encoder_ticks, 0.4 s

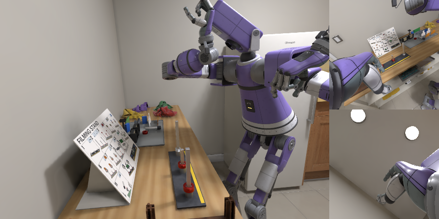R joints 116 25 -74 129 -65 -81 44, 388 -21 1507, 69 -28 67, -56 38 74, 30, tips 15 16 124, 15 78 125, 7 44 74, -10 40 66. L joints 18 66 60 135 117 -105 19, 259 294 1163, -13 -22 -97, -86 50 0, 29, tips 15 -16 124, 15 -78 125, 7 -43 74, -10 -40 66. Torso joints 451. Base. Camera 858 626 1283, -43 -87 -25, -89 46 -6
3372,2332,1204,3514,1308,1121,2551,30,15,16,124,15,78,125,7,44,74,-10,40,66,2248,2795,2730,3583,3382,857,2262,29,15,-16,124,15,-78,125,7,-43,74,-10,-40,66,451,0,0,2048

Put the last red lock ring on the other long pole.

3124,2207,1469,3544,1322,985,2663,30,15,16,124,15,78,125,7,44,74,-10,40,66,2248,2794,2729,3583,3381,857,2261,29,14,-15,124,15,-78,125,7,-43,74,-10,-40,65,451,0,0,2048
